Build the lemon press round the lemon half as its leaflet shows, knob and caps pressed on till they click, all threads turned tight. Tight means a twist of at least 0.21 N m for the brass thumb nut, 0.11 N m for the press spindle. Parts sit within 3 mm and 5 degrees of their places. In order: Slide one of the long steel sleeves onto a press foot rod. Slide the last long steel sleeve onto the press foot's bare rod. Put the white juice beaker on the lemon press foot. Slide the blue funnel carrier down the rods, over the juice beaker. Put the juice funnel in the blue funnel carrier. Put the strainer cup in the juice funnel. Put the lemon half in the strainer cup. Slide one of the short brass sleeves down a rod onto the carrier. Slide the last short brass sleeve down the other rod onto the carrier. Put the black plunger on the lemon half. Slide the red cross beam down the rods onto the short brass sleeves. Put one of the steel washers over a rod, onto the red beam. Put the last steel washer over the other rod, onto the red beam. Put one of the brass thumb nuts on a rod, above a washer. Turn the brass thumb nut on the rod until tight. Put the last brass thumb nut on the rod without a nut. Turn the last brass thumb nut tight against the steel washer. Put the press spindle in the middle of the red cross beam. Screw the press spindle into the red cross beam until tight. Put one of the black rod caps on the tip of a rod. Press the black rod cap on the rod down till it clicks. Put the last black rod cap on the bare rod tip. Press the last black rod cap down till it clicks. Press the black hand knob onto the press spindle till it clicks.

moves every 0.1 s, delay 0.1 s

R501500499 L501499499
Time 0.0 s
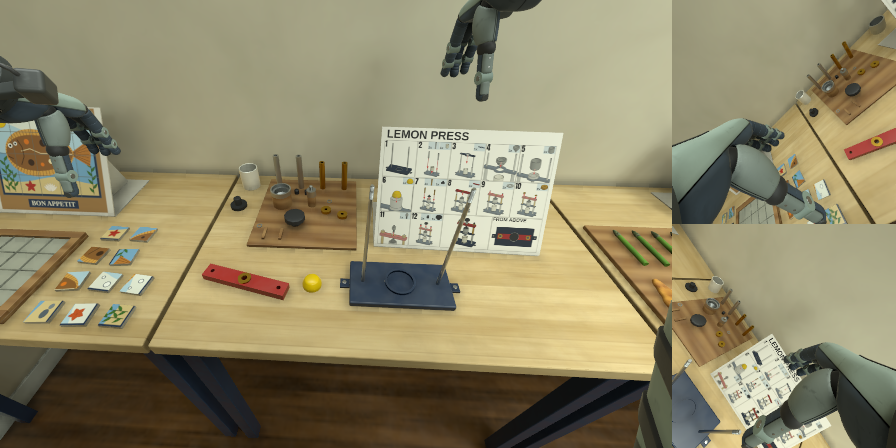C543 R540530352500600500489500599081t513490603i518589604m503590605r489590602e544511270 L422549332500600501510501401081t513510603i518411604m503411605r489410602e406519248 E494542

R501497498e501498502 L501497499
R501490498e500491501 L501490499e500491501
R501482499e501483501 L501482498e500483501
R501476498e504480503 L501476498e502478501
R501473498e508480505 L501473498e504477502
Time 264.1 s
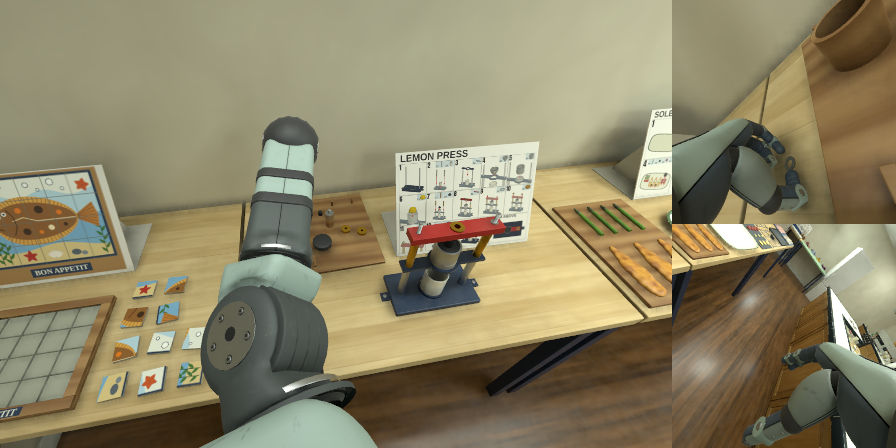C547 R612594222500600500600500500081t513492603i520586605m505588606r491534555e556510172 L450678382496600505564506423014t514479589i514441591m505464563r492466556e481564354 E565546

hold
Lt500500501i500501500
Lt501497501i501505500
L500501499
Lt501496501i501505500
L499502499i500505500
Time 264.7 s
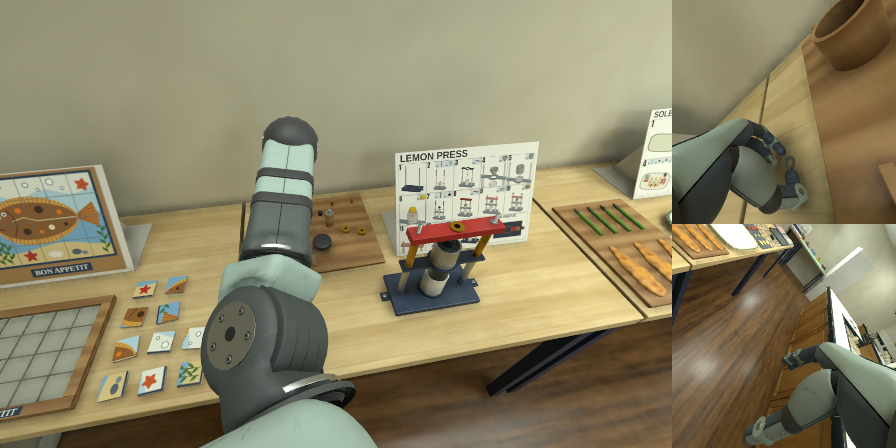C547 R611594222500600500600500500081t513492603i520586605m505588606r491534555e556510173 L450678382496600504564506423010t514477589i515446591m505464563r492466556e481564354 E565546

Li500504500
Li500504500
Lt500498501i500504500
Lt500497501i500504500
Lt500497501i500504500
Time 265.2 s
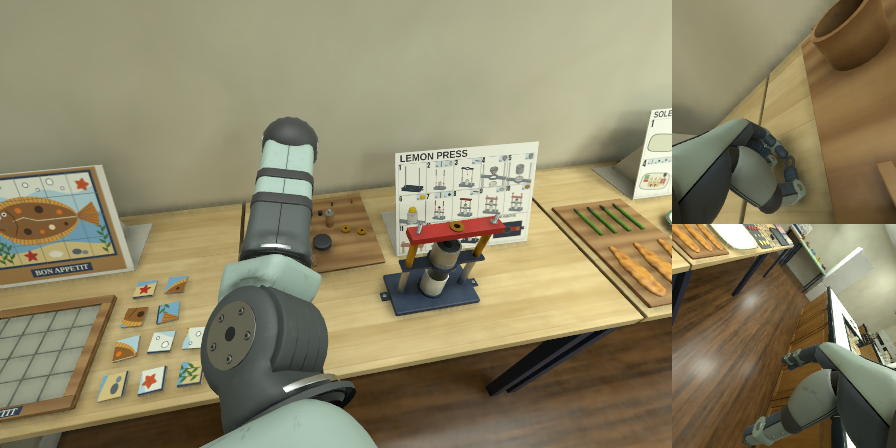C547 R612594222500600500600500500081t513492603i520586605m505588606r491534555e556510173 L450678382496600505564506423005t514475589i515451591m506464563r492466556e481564354 E565546

Lt500500501i500501500
Lt501498499i501503498m500500498r500500498
Lt501497499m500500497
Lt501496499i501504498r500500497
Lm500500497
Lm500500497r500500498
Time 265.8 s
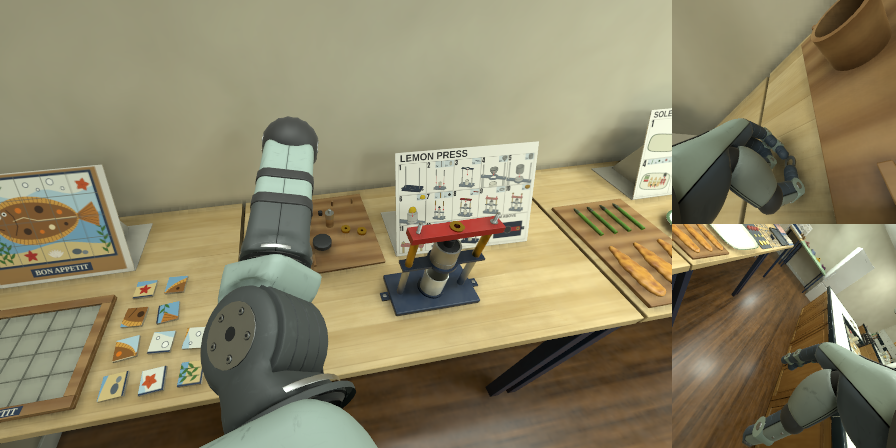C547 R612594222500600500600500500081t513492603i520586605m505588606r491534555e556510173 L450678382496600505564506423004t515474590i516451591m506464559r492466553e481565354 E565546

hold
Lm500500497r500500498
hold
L499501500
L499498500m500499498r500500498
L499495500
L500492499
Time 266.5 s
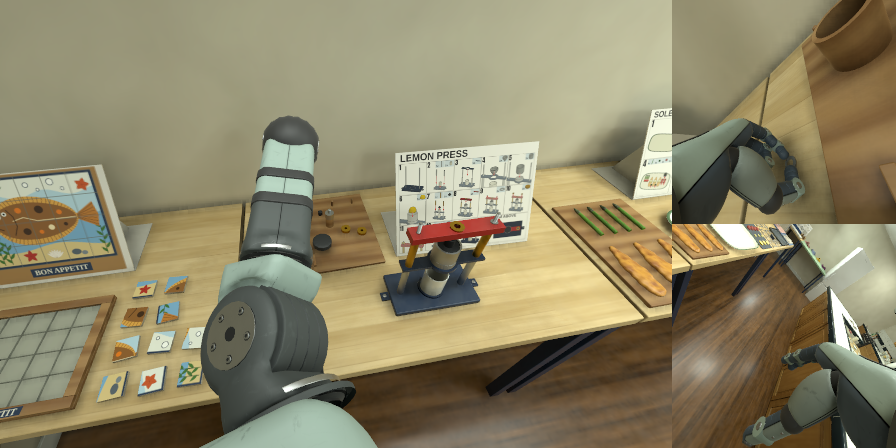C547 R612593222500600500600500500081t513492603i520586605m505588606r491534555e556510172 L450676382497600504564506423005t515474590i516451591m506463554r492466549e481564353 E565546

L500489498
L500489498r500499499
L500490498
hold
hold
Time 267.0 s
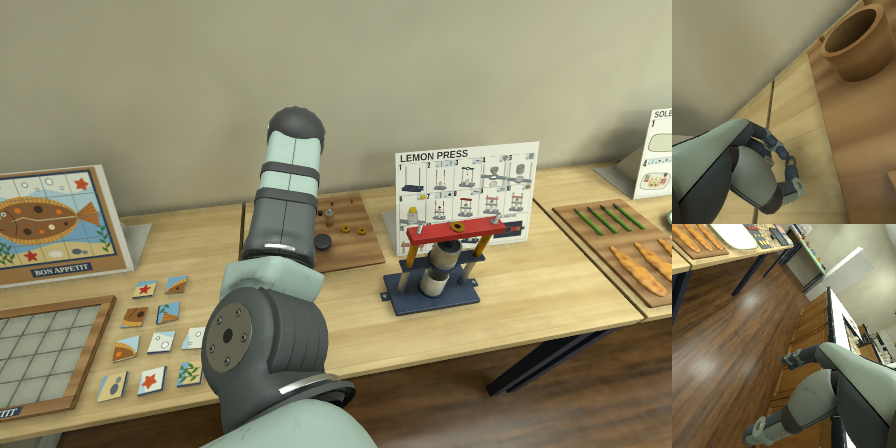C547 R612594222500600500600500500081t513492603i520586605m505588606r491534555e556510172 L450672382496600504564506423005t515474590i516451591m506463554r492465548e484560353 E565546

L499499499
hold
L500497499
L500491499
L501484499
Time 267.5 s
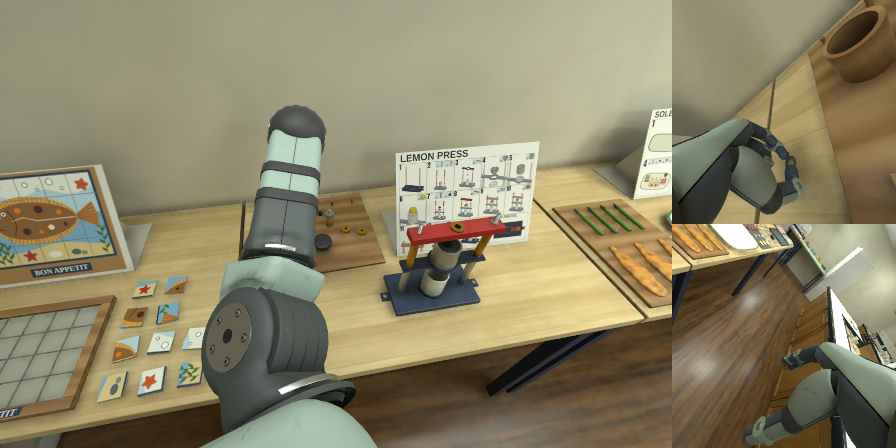C547 R612594222500600500600500500081t513492603i520586605m505588606r491534555e556510172 L450671382496600505564506423005t515474590i516451591m506463554r492465548e485558352 E565546

L510473499
L520464500
L526458501
L529456501
L530456500
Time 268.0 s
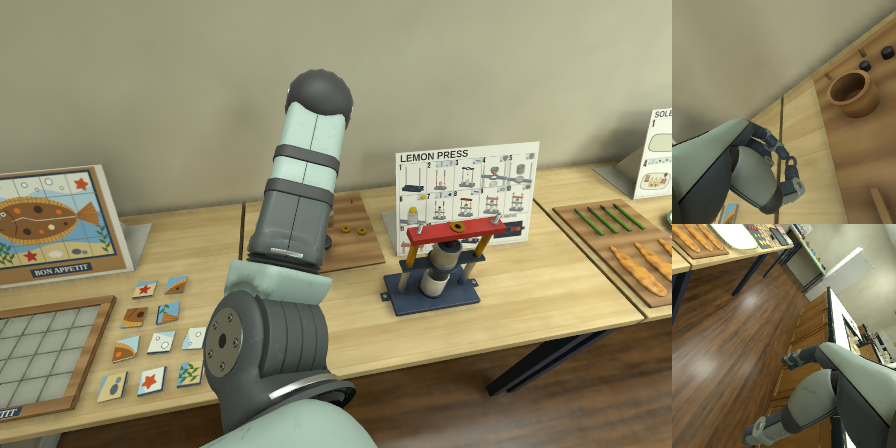C547 R612594222500600500600500500081t513492603i520586605m505588606r491534555e556510172 L461651383496600505564506423005t515474590i516451591m506463554r492465548e496541344 E565546

L531455501500500499500
L530455501
L530455501e511468466
L531456501
L531456501
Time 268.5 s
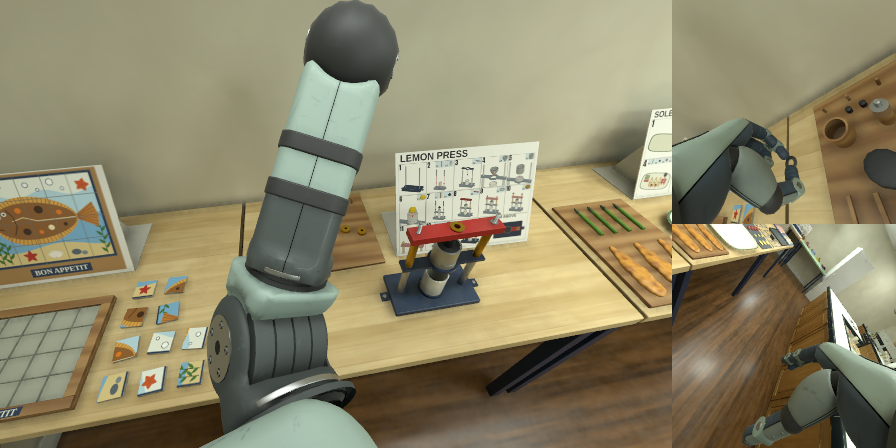C547 R611594222501600500600499500081t513492603i520586605m505588606r491534555e556510172 L478627384497600505564506423005t515474590i516451591m506463554r492465548e504522325 E565546

L531455501
L532455501
L533457501
L534458500
L536461500
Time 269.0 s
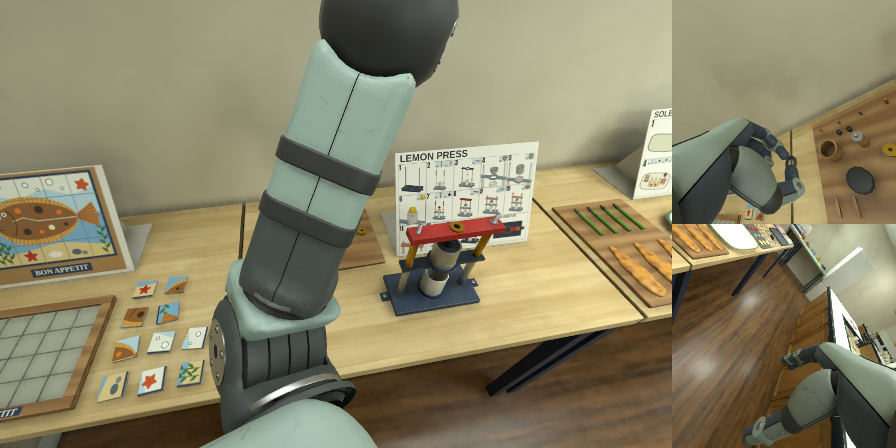C547 R611594222500600500600500500081t513492603i520586605m505588606r491534555e556510172 L498600385497600505564506423005t515474590i516451591m506463554r492465548e509513307 E565546

L539463499499500499500
L542466498
L543469498
L545472497
L547474496
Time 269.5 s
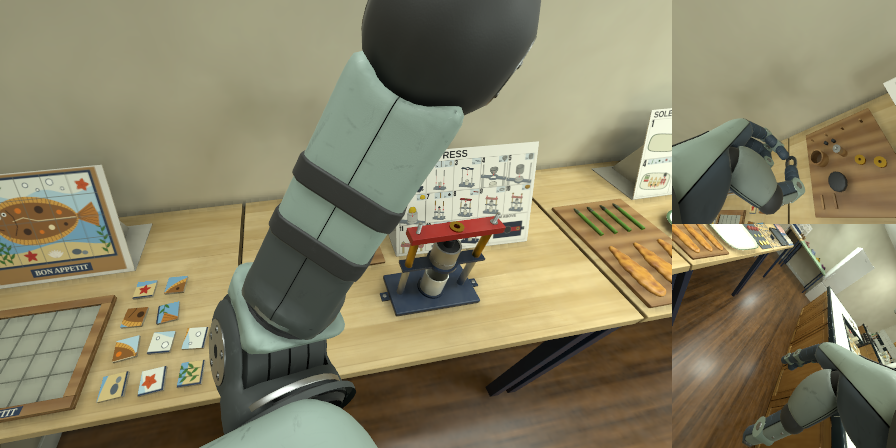C547 R611594222500600500600500500081t513492603i520586605m505588606r491534555e555510172 L520584384497600504564505424005t515474590i516451591m506463554r492465548e516513297 E565546

L548477494499500499500
L547481491
L544491482t500495497i500503499r500499500
L537503472500500499500
L520518465
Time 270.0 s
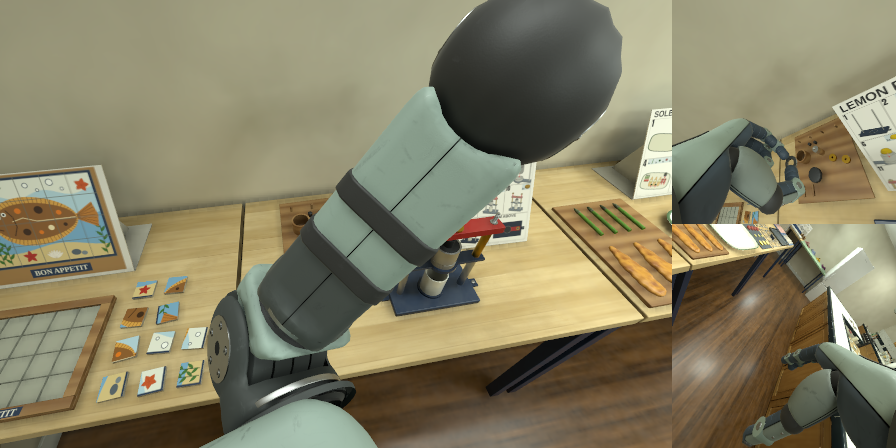C547 R611594222500600500600500500081t513492603i520586605m505588606r491534555e555510172 L545578376499600503564503424004t515474590i515451592m506463554r492464548e525518292 E565546

L502529461499500498500
L491535461
L486537463
L487535467t500498500
L490531472t500499500i501503499m500500501r500501501
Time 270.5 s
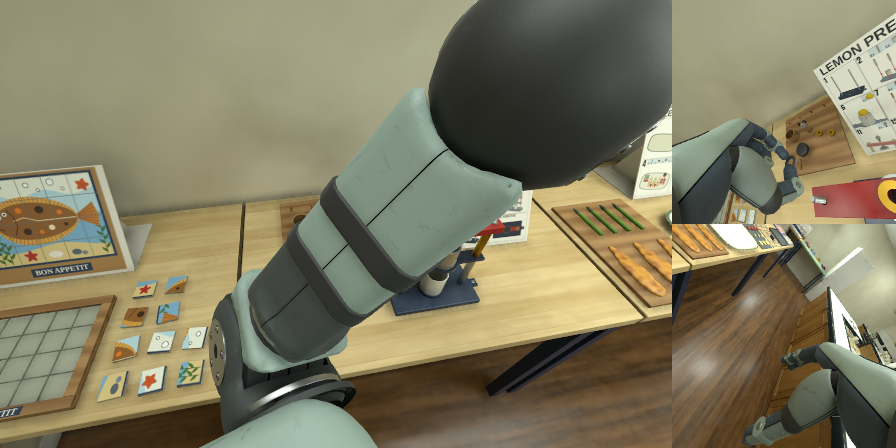C547 R611594222500600500600500500081t513492603i520586605m505588606r491534555e555510172 L542596356500600503564502423004t515473589i515450592m506463554r492464548e521514284 E565546

L494524483499500500500m500500502r500501502
L497517493t500498499
L498509498m500500502
L498502500
hold
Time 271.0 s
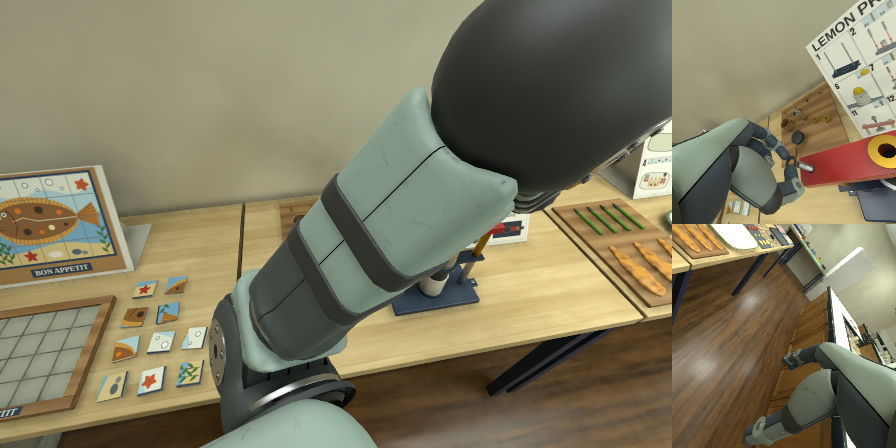C547 R611594222500600500600500500081t513492603i520586605m505588606r491534555e555510172 L540604351500600502564502423004t514474590i516451592m506463557r492465550e521515284 E565546

hold
hold
hold
L499500501
hold
hold
